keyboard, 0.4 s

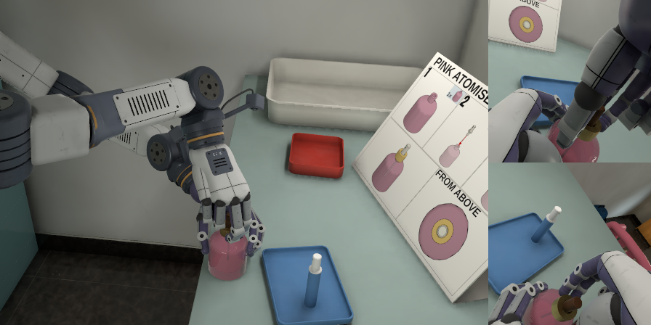R -2 556 676, 0 100 1, 46 1 -89, 37, tips 15 14 125, 24 66 126, 6 66 126, -10 40 66, -22 39 59. L -2 601 676, 4 47 -88, -100 0 -4, 58, tips 16 -10 124, 23 -83 126, 6 -84 125, -10 -43 56, -22 -42 51. Camera 1449, 2 54 84, 100 -4 0

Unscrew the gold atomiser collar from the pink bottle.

R> r1 q20 x29 thumb 1 15 -2 index -1 -6 -2 middle 0 -7 -2 little 1 0 -1 L> x15
